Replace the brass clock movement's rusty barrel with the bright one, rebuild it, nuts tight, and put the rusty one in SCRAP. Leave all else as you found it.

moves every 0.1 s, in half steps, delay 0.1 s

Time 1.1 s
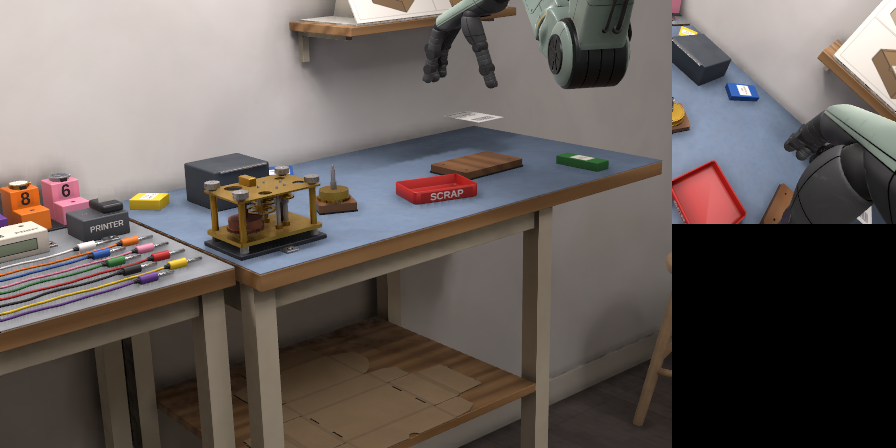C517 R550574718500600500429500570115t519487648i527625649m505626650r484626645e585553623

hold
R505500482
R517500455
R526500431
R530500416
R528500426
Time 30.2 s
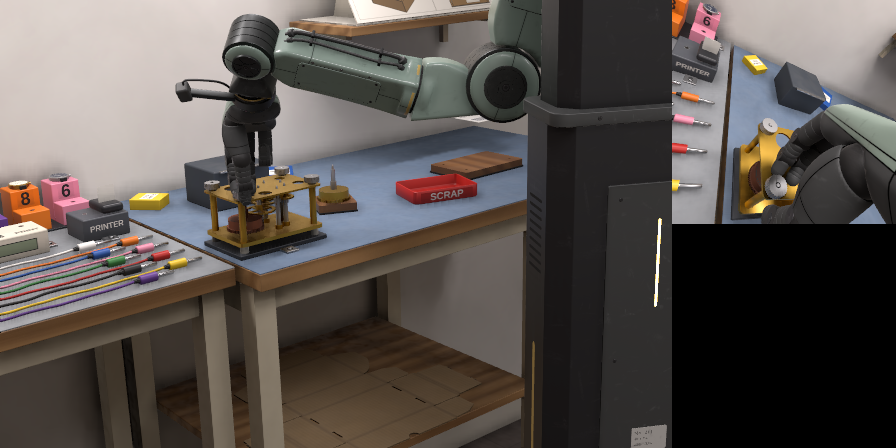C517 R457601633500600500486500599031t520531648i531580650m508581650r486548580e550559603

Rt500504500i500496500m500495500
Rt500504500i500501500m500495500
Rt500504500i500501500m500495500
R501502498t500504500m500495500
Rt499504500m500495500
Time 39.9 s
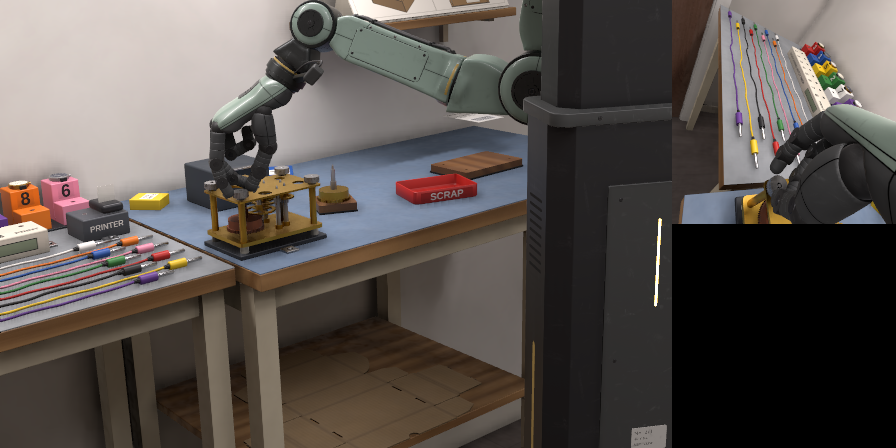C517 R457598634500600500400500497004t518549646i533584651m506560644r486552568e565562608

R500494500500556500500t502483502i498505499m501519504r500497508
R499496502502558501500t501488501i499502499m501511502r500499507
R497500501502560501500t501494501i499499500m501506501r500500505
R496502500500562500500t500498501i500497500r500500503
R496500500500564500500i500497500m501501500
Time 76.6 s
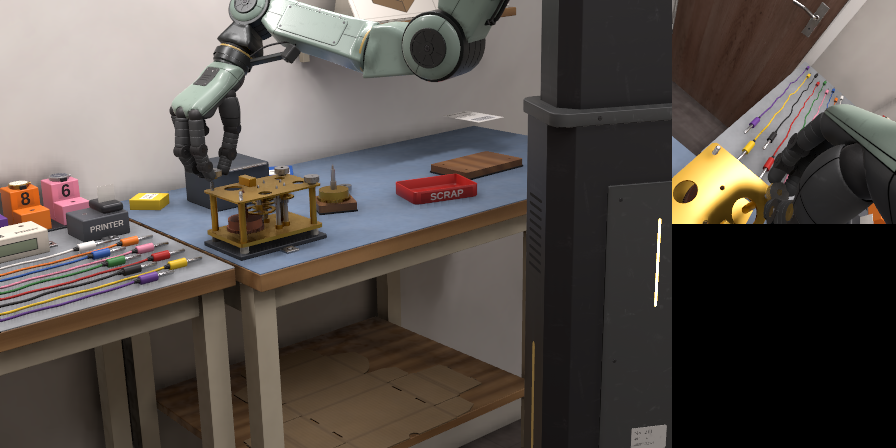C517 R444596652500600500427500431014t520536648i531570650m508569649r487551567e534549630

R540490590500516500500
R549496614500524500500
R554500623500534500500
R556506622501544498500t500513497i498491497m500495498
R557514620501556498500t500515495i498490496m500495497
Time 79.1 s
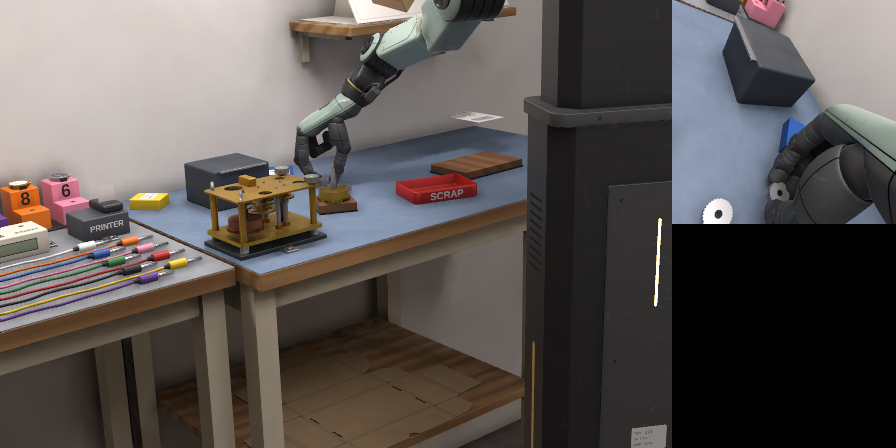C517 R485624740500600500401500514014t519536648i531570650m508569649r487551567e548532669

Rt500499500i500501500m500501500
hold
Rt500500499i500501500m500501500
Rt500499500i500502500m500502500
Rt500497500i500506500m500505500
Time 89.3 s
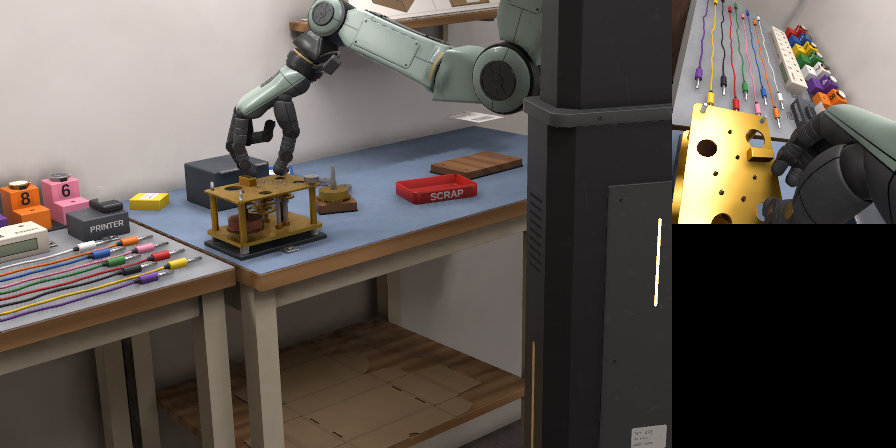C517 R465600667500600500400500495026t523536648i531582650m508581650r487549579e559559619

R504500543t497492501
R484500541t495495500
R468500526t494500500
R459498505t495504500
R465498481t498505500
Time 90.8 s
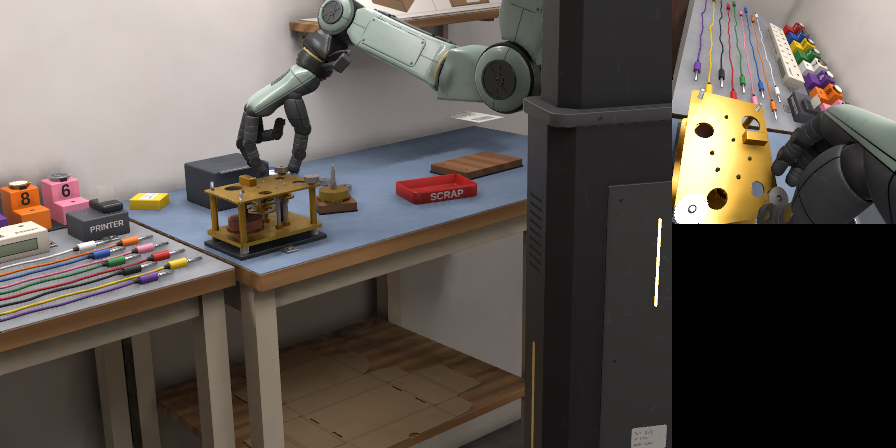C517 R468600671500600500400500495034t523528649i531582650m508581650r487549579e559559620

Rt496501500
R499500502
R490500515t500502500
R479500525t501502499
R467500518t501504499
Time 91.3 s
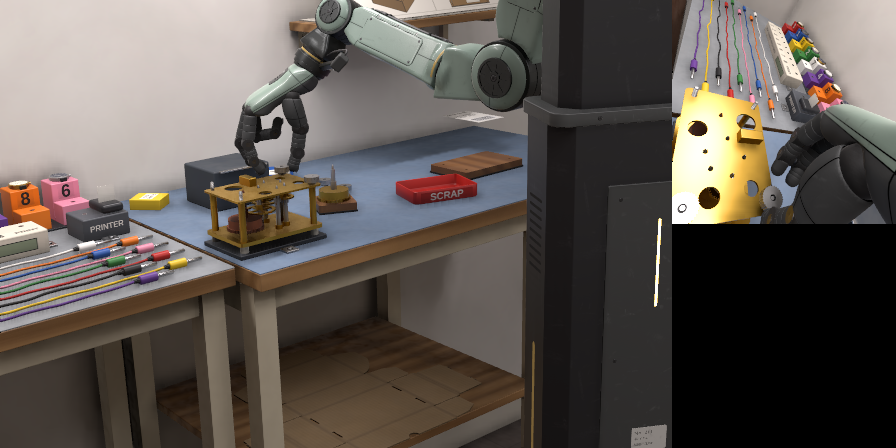C517 R466600673500600500400500495036t519527650i531582650m508581650r487549579e558559621

R460498503
R464498483t501507499
R476498464t503508499
R497500455
R519502460t505502500
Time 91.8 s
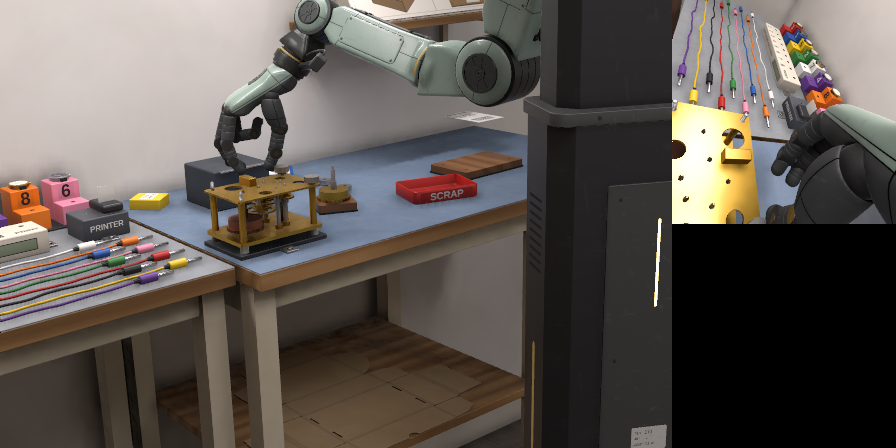C517 R458600671500600500400500495029t517534648i531582650m508581650r487549579e553557624

R535500478t503499500
R541500500t502497501
R534500521t499496501
R520500534t497495501
R501500539t495495501
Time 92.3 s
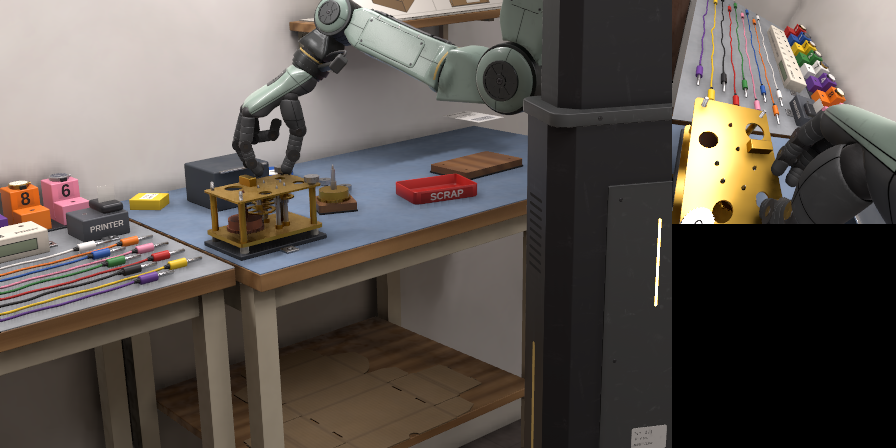C517 R467600669500600500400500495029t525533648i531582650m508581650r487549579e560560619

R481500540t494497500
R466500525t494501499
R456498506t496504499
R465500481
R478498465t500503500
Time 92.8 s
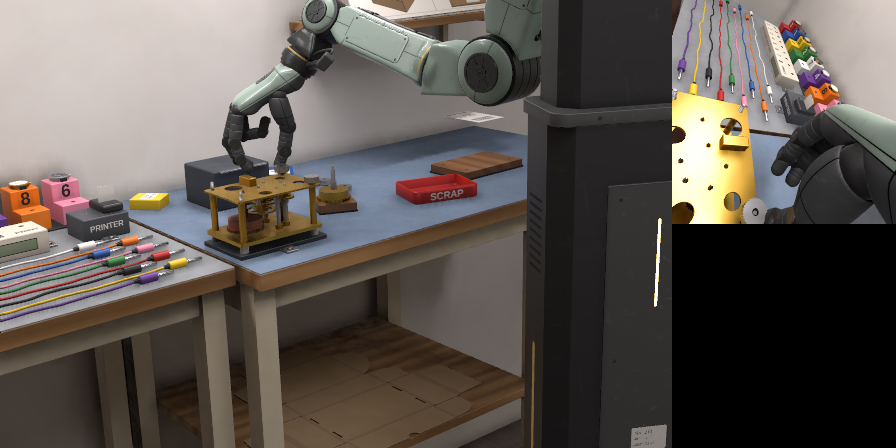C517 R460600674500600500400500495033t516529649i531582650m508581650r487549579e554557624

R498498458t503502500
R518500462t504499500
R535502478t504497501
R544502499t503495501
R536502522t500495501
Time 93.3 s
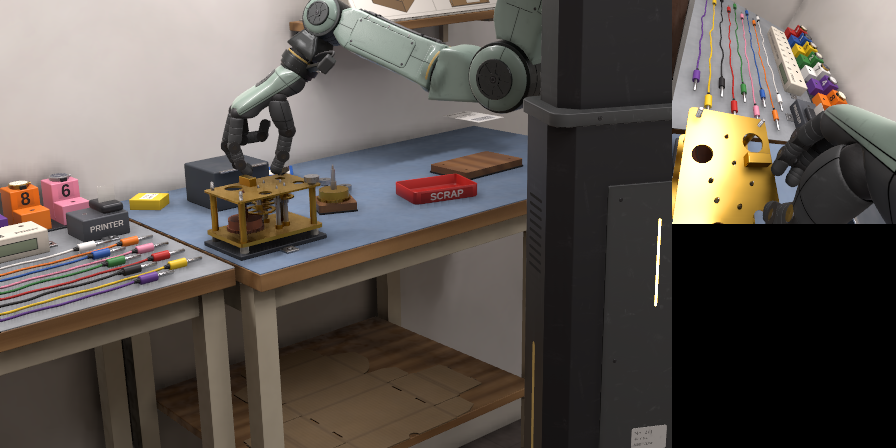C517 R463600666500600500400500495029t521533648i531582650m508581650r487549579e557559619

R522502535
R501500539t498498500
R482500538t498501500
R468500521t498502500
R461498501t499504500
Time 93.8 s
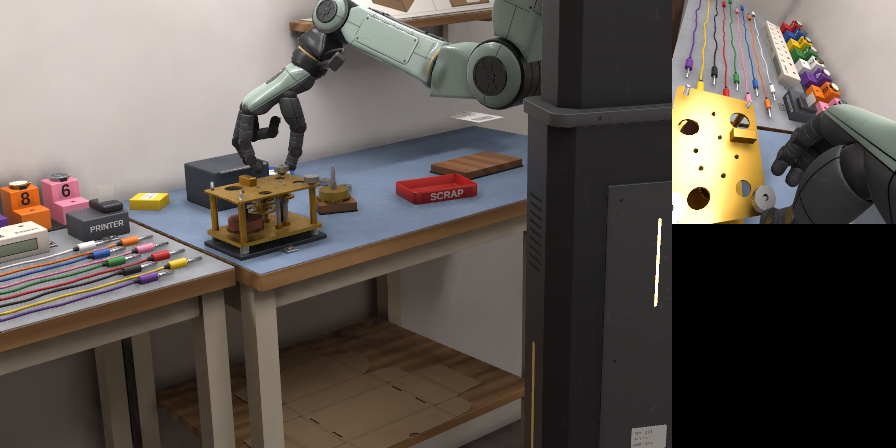C517 R464600675500600500400500495035t519527649i531582650m508581650r487549579e557558623

R466498479
R478500465t502503500
R500500459t504501500
R521500461t504499500
R536502481t502498500
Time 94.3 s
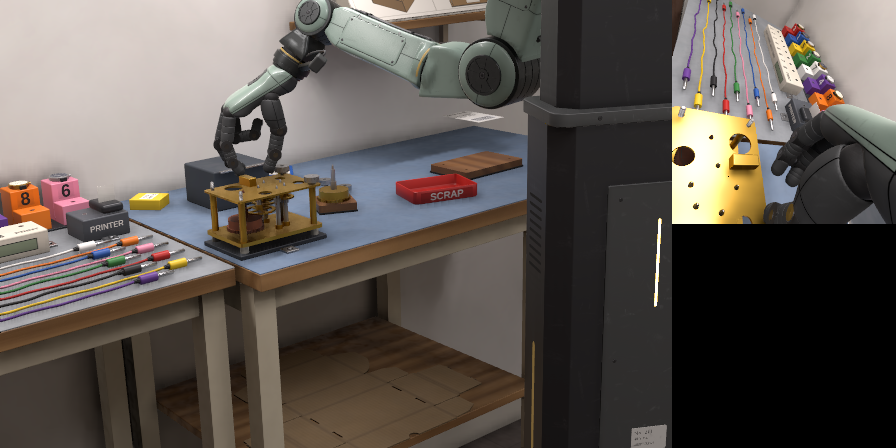C517 R459600668500600500400500495028t519534648i531582650m508581650r487549579e554558622

R541502500t501496500
R534500521t499497500
R524500531t498497500
R519502524t498499500
R518502510t498500500i500498500m500498500
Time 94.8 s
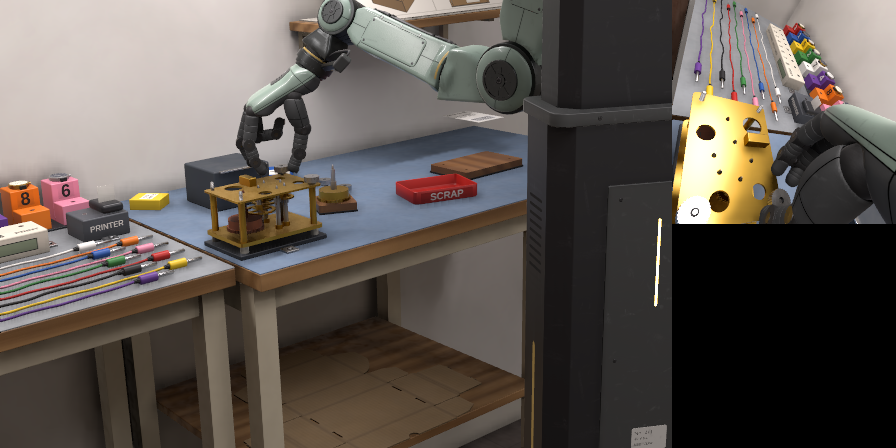C517 R468600670500600500400500495033t521529649i531582650m508581650r487549579e560560619

R511502501500494500500i500495500m500495500
R504500500500488500500i500495500
R502500501500482500500i500495500m500495500
R499500502500478500500i500495500m500495500
R497500501500474500500i500495500m500495500
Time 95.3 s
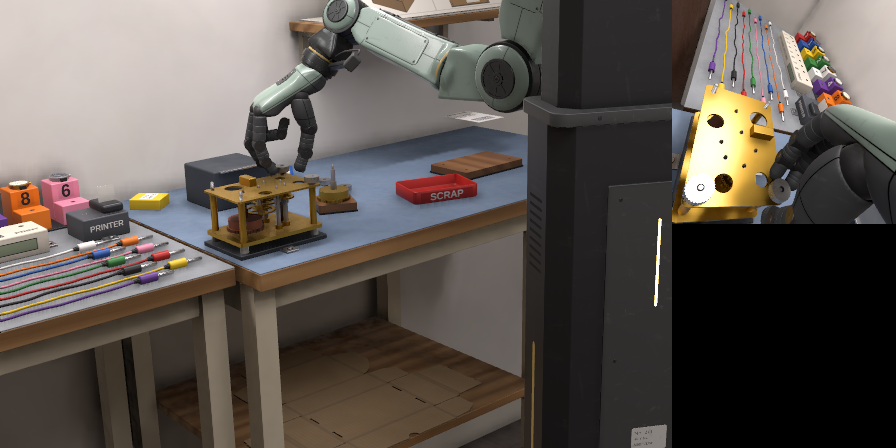C517 R470600671499600500401499484027t520529649i531576650m508575650r487549579e560559621

R500500500500470500500i499499500m500495500
R502500501500470500500t500504499i499498499m500499499
R502500501498472499500t501512498i499494498m500496498r500500498
R502500501498482499500t501520495i499490497m500492496r500500496
Rt502522494i498487496m500490495
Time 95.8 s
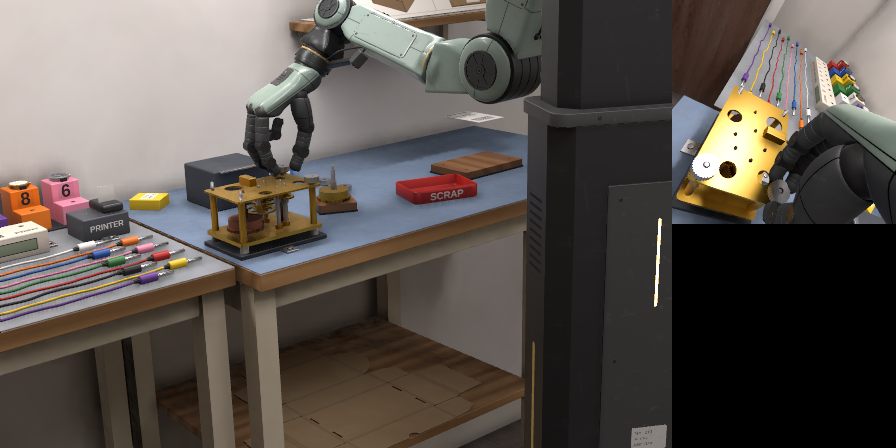C517 R470600671499600500409499459016t520536647i531573650m508571649r487549578e555557627

Rr500500497
Rt501519494i497486495m499489495r500500497
R502498501501494498500t501518495i498487496m499489496r500500497
R502500501501464498500t501516495m499490496r500501497
R502498501500438500500t500515495i498488496r500501497
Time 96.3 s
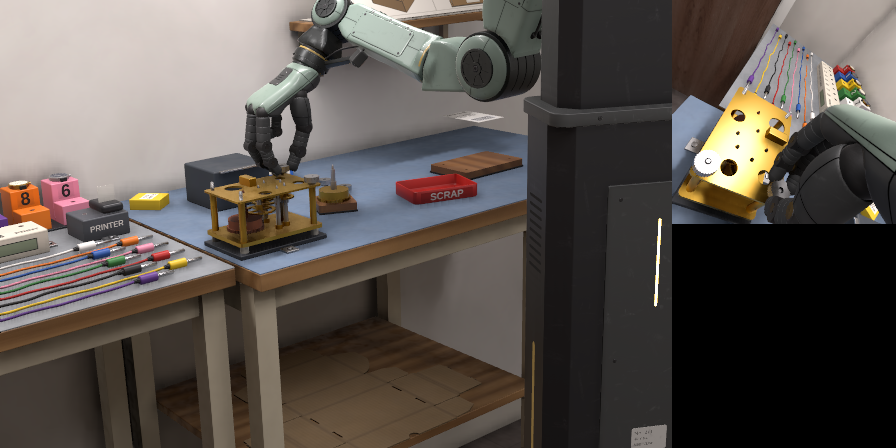C517 R470600671500600500412500453012t521539647i531571650m507570649r487549573e554556628

R501484503500452500500t500514495m500491496r500501497
R502472501i498489496r500501497
R502476501t500513496
Ri498490497m500492497r500501498
Rr500501499
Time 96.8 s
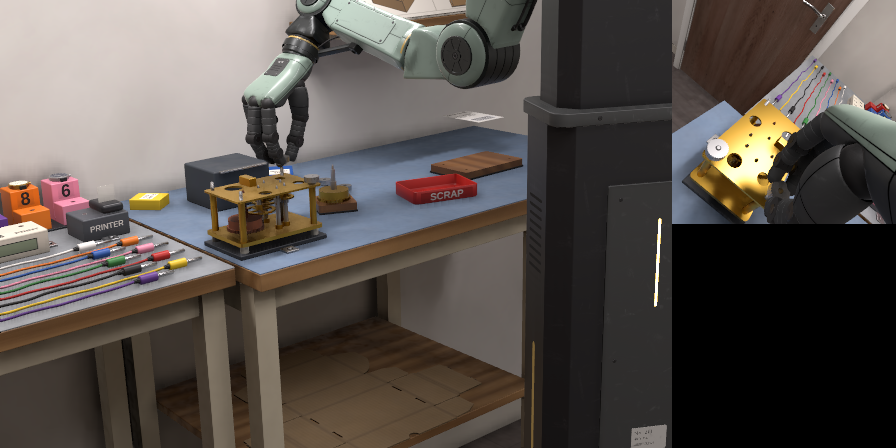C517 R470596671500600501428500431013t520538647i532570650m508569649r487551568e547552635

R498502499m500493497
hold
hold
R510488519
R521482546500506500500
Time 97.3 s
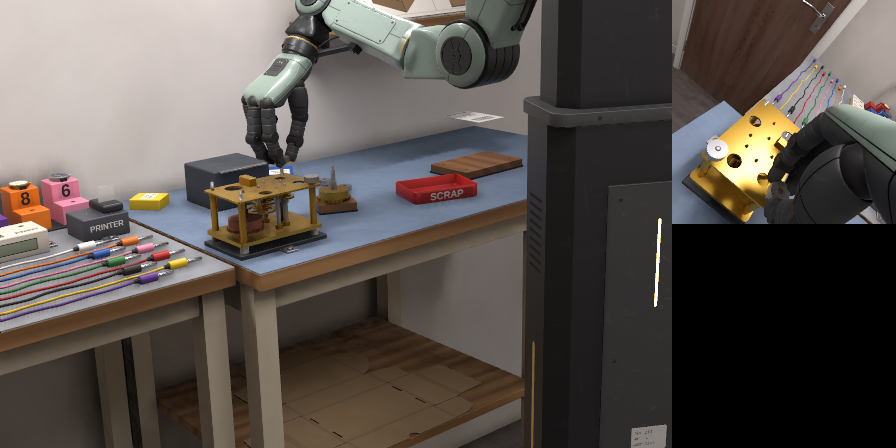C517 R470596672500600500428500431013t520538648i532570650m508569649r487551568e547552635

R530496574500522500500
R541518596500538500500
R550530609500550500500
R552534613500558500500
R551538615500562500500
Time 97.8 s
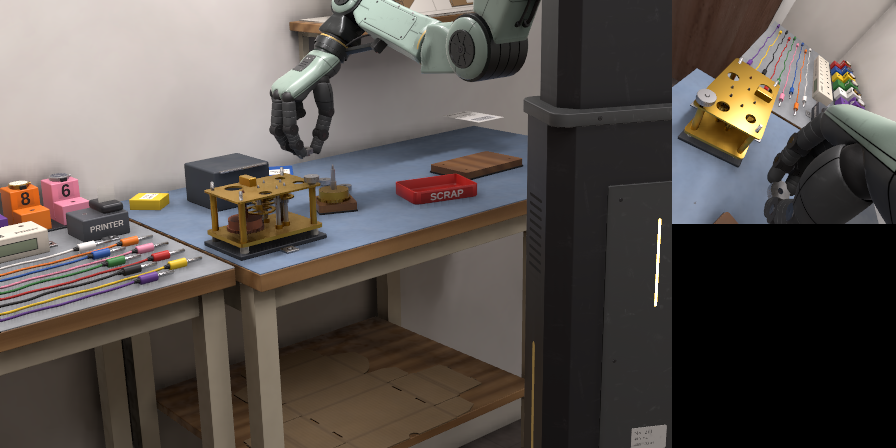C517 R480599696500600499410500457013t520538648i532570650m508569649r487551568e551551642

R550540616503562499500
R550540616503562499500
R550538616503562499500
R551538615503560499500
R551538615504556500500
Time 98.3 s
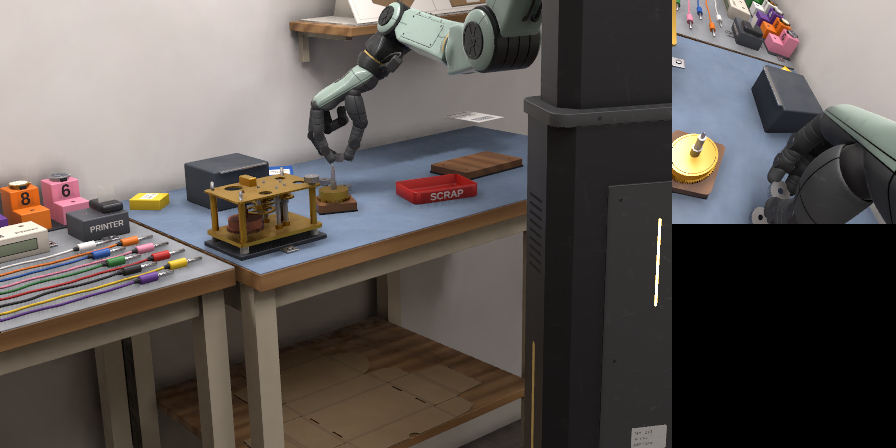C517 R494610728500600498401500514013t520538648i531570650m508569649r487551568e558549649

R549534611504548500500
R545530605503540499500
R537524586503524499500
R528518565
R516518538
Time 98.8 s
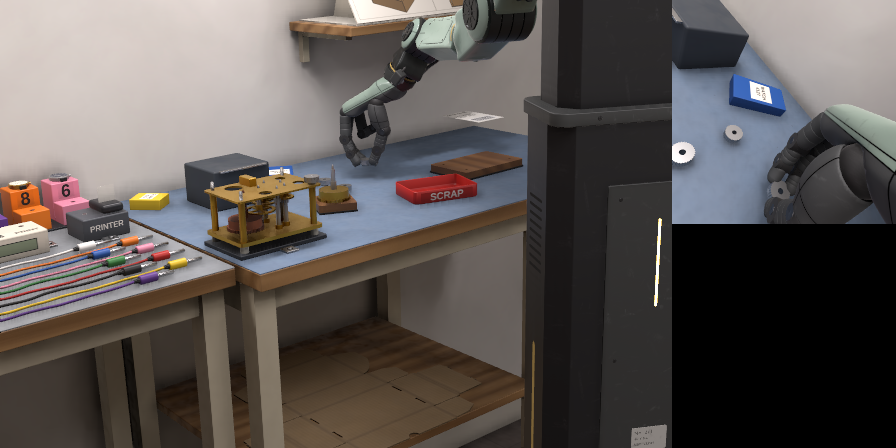C517 R507619755500600499412500547013t520538648i531570650m508569649r487551568e559540664

R507520517
R502522505
R501520503
R499514502
hold
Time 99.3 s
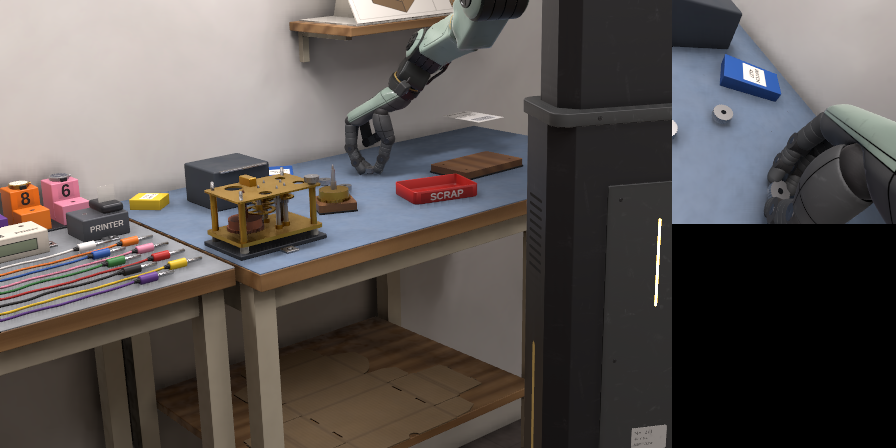C517 R508624759500600500412500547013t520538648i531570650m508569649r487551568e558532673

hold
Rt500511497i498494498m500495498
Rt500504499i499498499m500498499
Rt500499500i500501500m500501500
hold
Ri500501500m500501500
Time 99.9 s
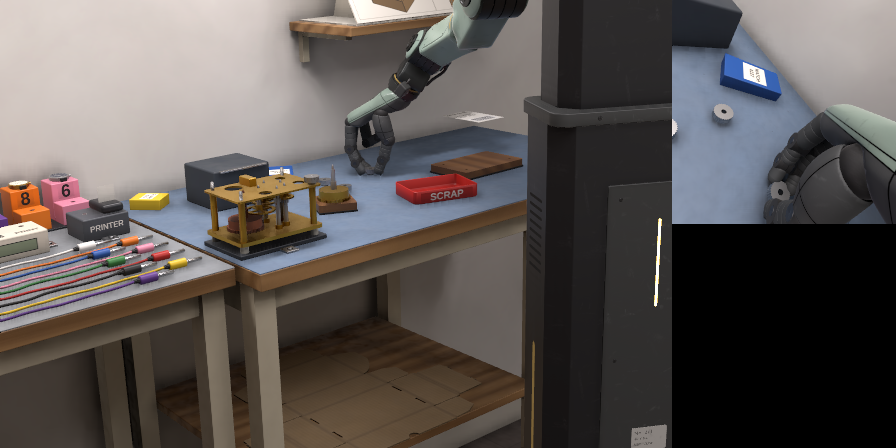C517 R508624759500600500412500547015t520536648i531570650m508570649r487551568e558532673

Rt500500499i500502500m500501500
Rt500498500i500504500m500503500
Rt500493500i500511500m500510500r500499503
R500500500t500488501i501517500m500516500r500497507
R500498500t499484501i500520500m500514500r500497508
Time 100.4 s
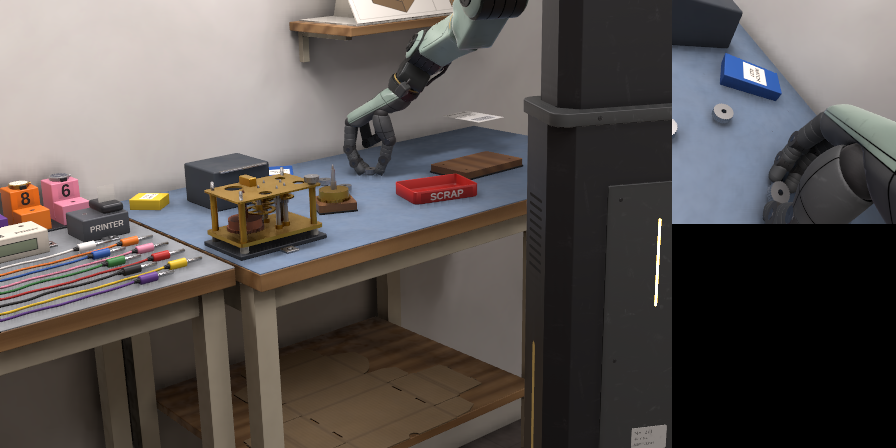C517 R508624759500600500412500547022t520533648i531574649m508575649r487551568e558532673

R500484500t499486500i499513500m500507500r500499507
R497468496t499502500i499499500m500498500r500500506
R486466483500502500500t500509500
R472472471500508500500t500508500i500491500m500496500
R457478454500512500500t500505500i500496500
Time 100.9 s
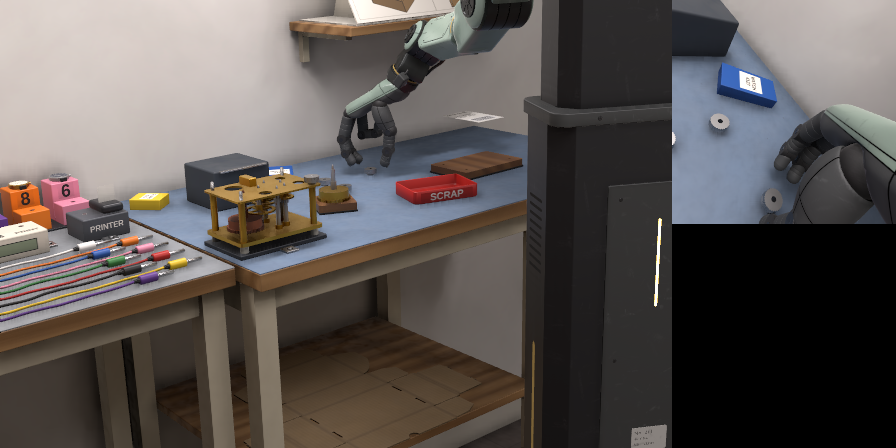C517 R507619757500600500412500547044t519523648i531588649m508585649r487548579e559537668

R447480443500514500500t500504500i500497500
R444482435500518500500t501506499m500498499r500500499
R445478426500520500500t500500501m500500501r500500499
R447476418500522500500t500501500m500499500
R456474410500526500500t500498501i500501501m500501501r500500501
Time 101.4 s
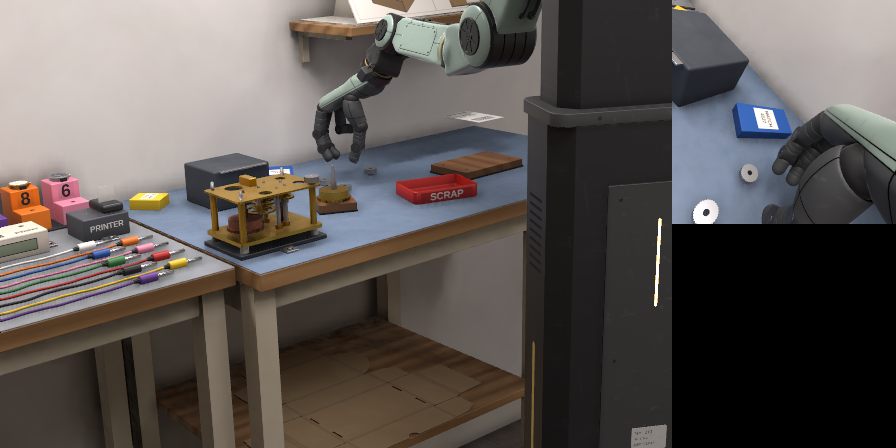C517 R493613741500600500420500560033t520530648i531583649m508582649r487549579e556549649

R467474402498530499500t500501500i500499501r500500501
R475470395497534501500t500499500i500499500
R485468387500538500500t500501500
R491468379500540500500
R496468375498540499500
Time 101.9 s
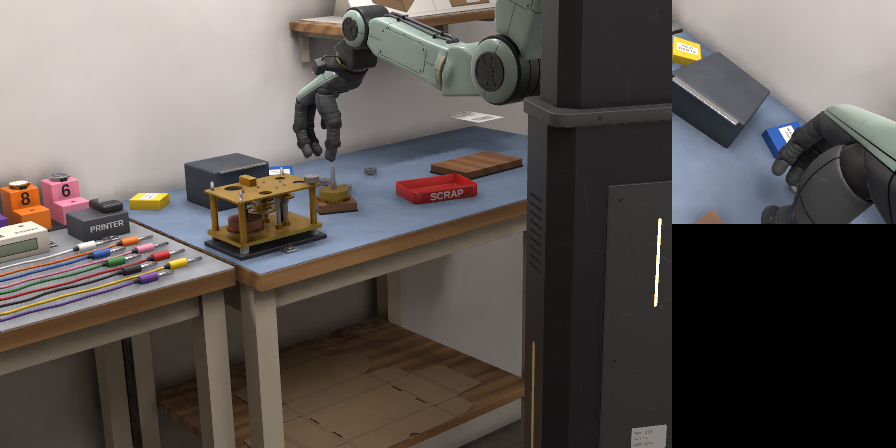C517 R485604713500600501443499582034t519529649i531582650m508583650r487549580e560559625

R501470373498540499500
R500472375498538499500t500499500
R498478375496532498500
R495486376496526498500
R492492382496520498500
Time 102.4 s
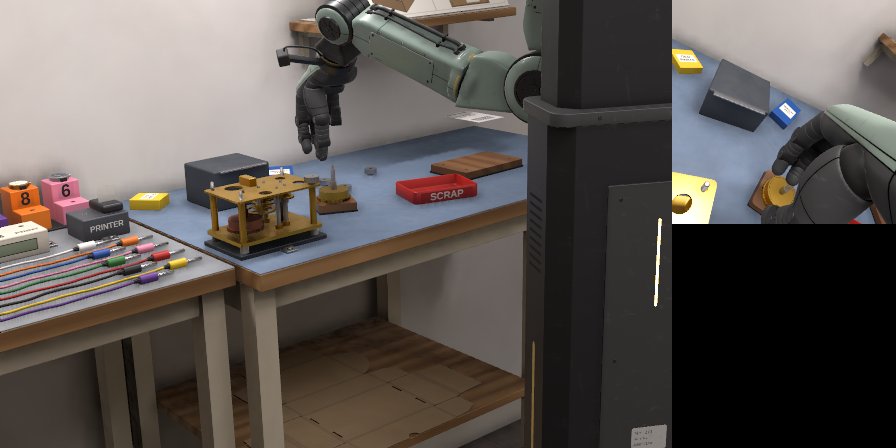C517 R484596679499600501476498597034t519530649i531583650m508583650r487549580e568562608

R491500399496510498500
R493508425496504498500t500501500m500499500
R495520454496502498500i500499500
R496528477
R498530492
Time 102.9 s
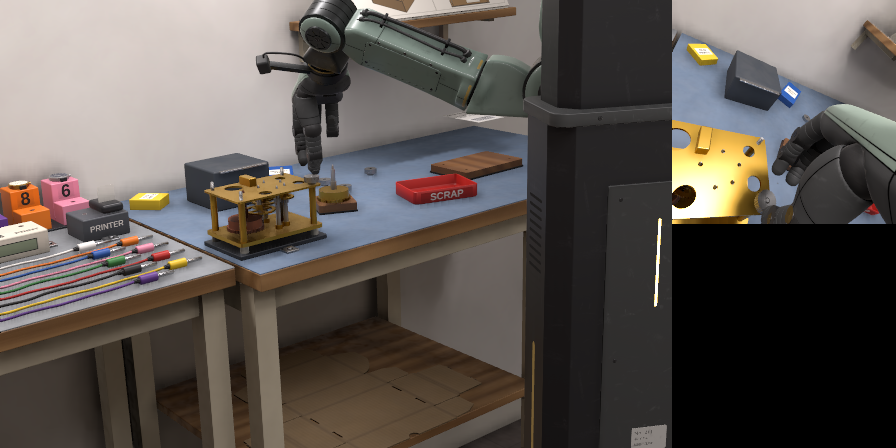C517 R483596655499600501486499599033t519530649i531582650m508582650r487549580e572562604

R498524499t500503500i500499500m500497500
R500514500t500505500i500496500m500494500
Rt500505500
Rt500505500i500496500m500494500
Rt500504500i500495500m500494500
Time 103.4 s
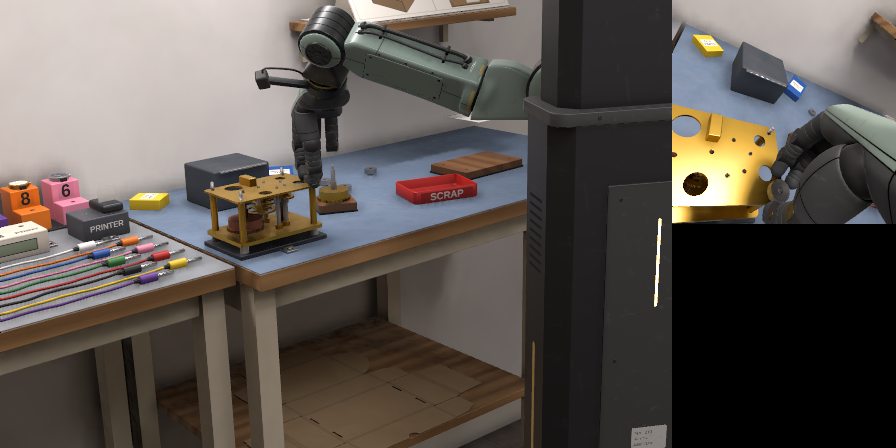C517 R483601654500600500486499599025t520534649i531579650m508577650r487549580e573562604

Rt500504500m500494500
Rt500505500i500495500m500494499
Rt499500500i500495500m500499499
Ri500497500
Rt501509498i499497499m500495498r500500499
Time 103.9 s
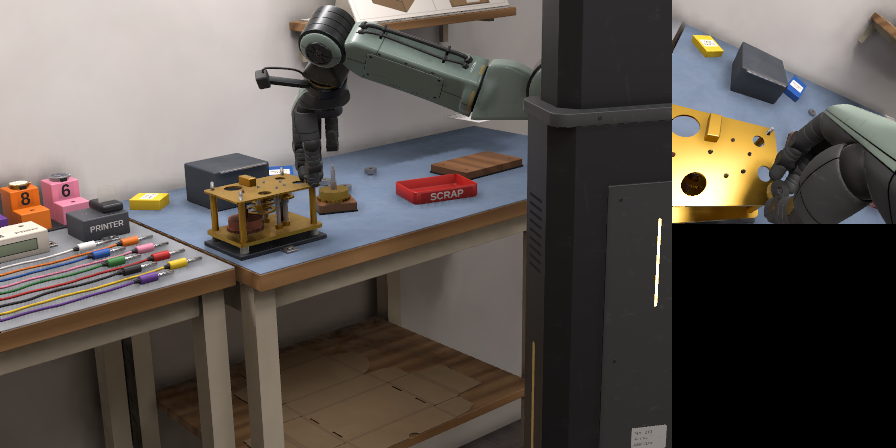C517 R483601654499600501486499599017t519537649i531574650m508572650r487549580e573562604

Rt502519494i498493497m500490496r500500496
Rt503527490i498488495m499486494
Rr500500496
Rr500500497
Rr500500497
Rr500500497
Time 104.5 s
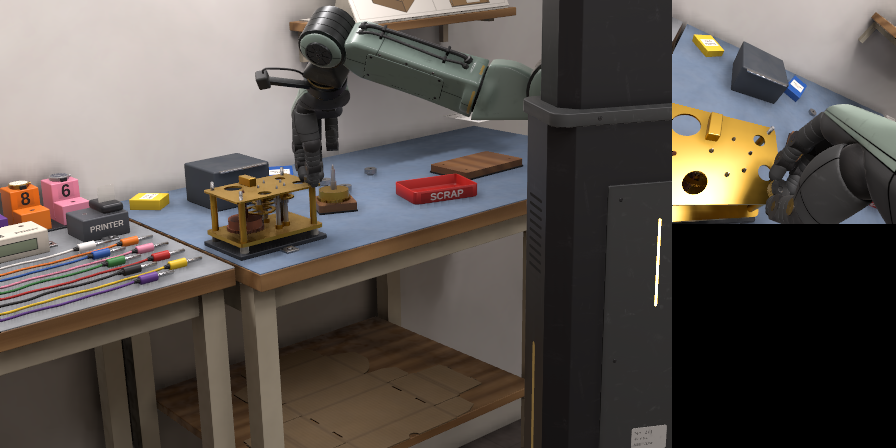C517 R483601654500600500486500599012t520541648i531573649m507571650r487549575e573562604

Rr500501497
R500502500500492500500
R500502500500464500500t502524491r500501497
R500500500498440499500
R500500500500434500500
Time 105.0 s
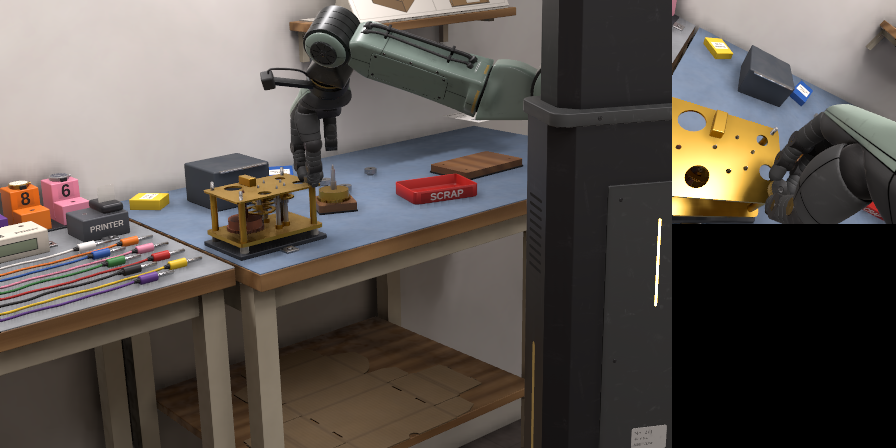C517 R483601654500600500474500597011t521541648i531573649m507570649r487550570e576562603

R499500502499436502500t500524491r500501498
R500500500499440502500
R498500499499444502500
R498500499500444500500
R500500500500444500500
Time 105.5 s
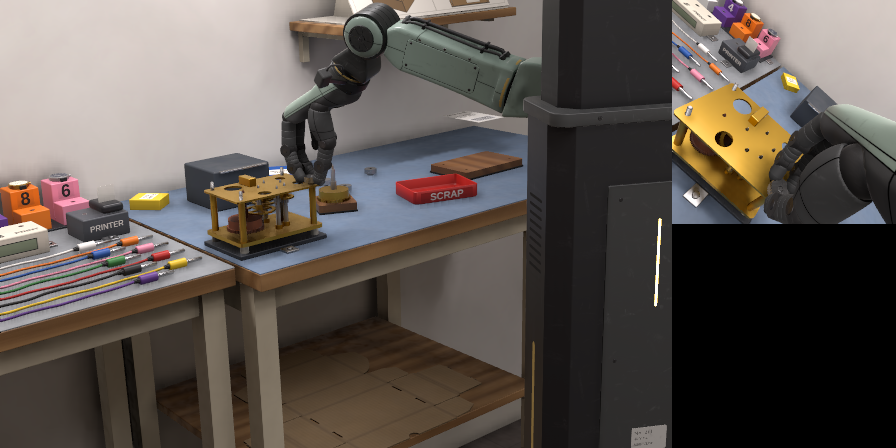C517 R483601654500600500425500566011t522541648i531573649m507570649r487551567e583562600

R498500499500444500500t498524491m501489495r500501500
R498500499500442500500
R498500499500440500500
R498500499500438500500
R498500499499452502500
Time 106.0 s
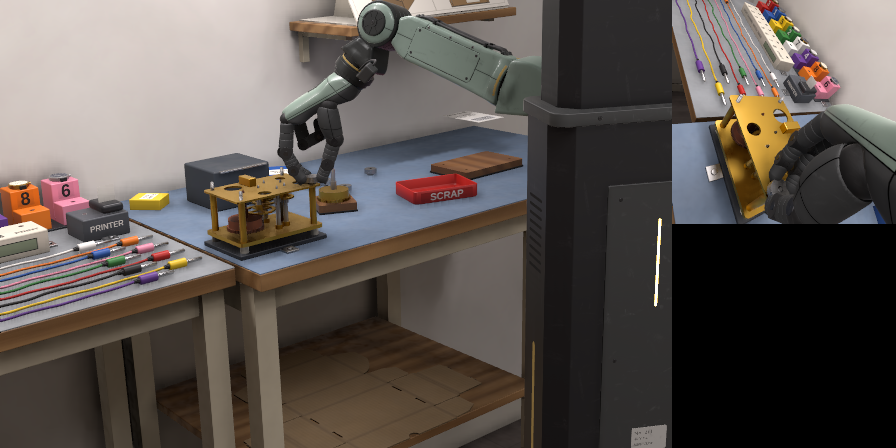C517 R483601655500600501401500516012t521541648i531573649m508570650r487552567e579562602

R499500497498478499500
R501500498
hold
hold
Rt499512496i499494498m500494497
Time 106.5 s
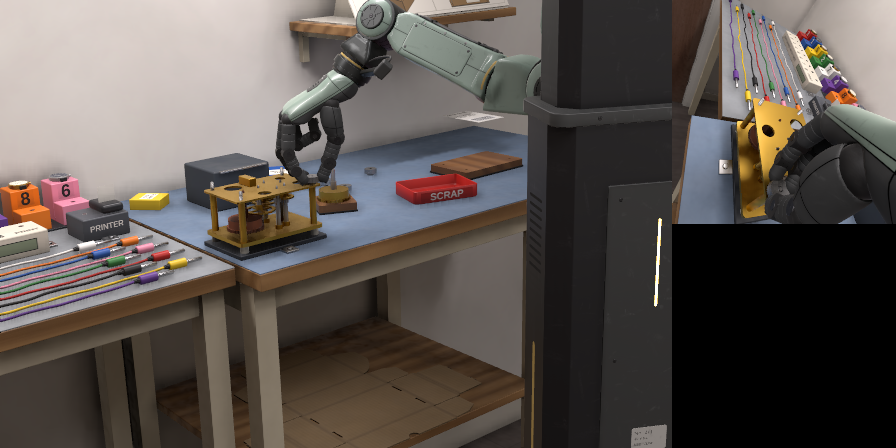C517 R483601655500600500400500495012t521541648i531573649m508570650r487552567e575562605

Rt501500500i500500501m500499500
Rt500499500i500501500m500501500
R499502497
R490500497t499500500i500501500m500501500
R484498496i500502500
R488498498t500497499i500505500m500506500r500500501
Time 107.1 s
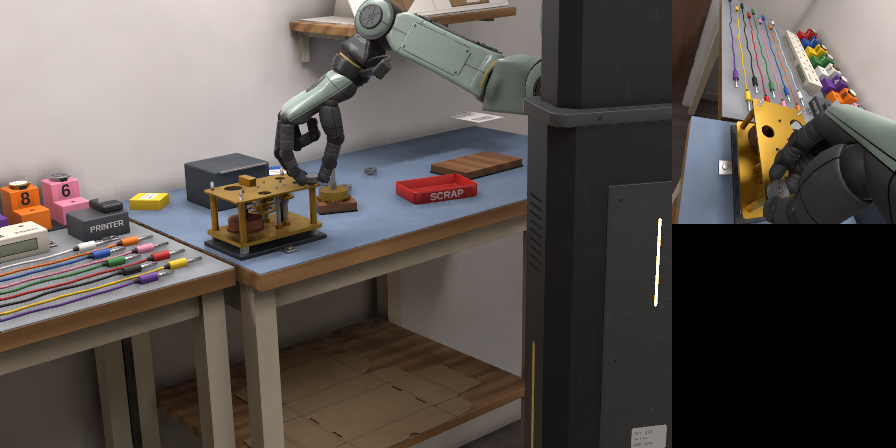C517 R482601655500600500400500495017t521536649i532574649m508572650r487552567e575562605

R491500500t500496499i500508500m500510500r500498505
Rt500497498i499507500r500497508
Ri499503501r500497508
Rt500501499m500501500r500499506
Ri500499500r500500504
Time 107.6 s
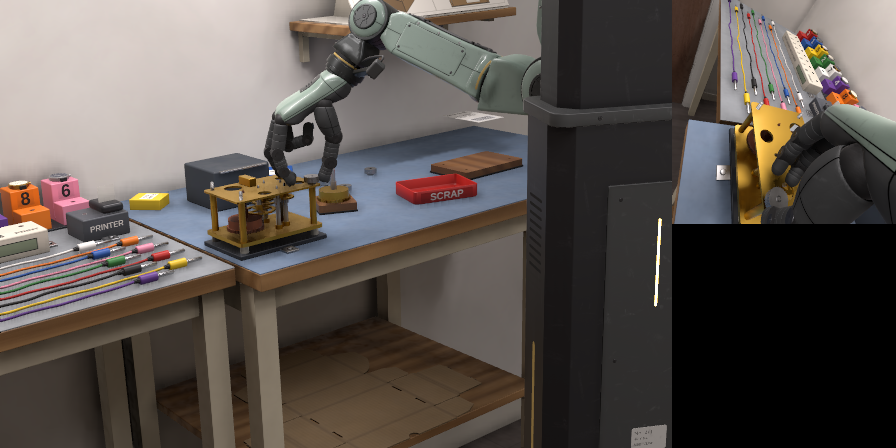C517 R480601654500600500400500495035t519528648i531583650m508582650r487549575e574562606

R495500509t500502500
R487500525t500503501
R474498527t500504500r500500501
R461500513
R459500491t500507499
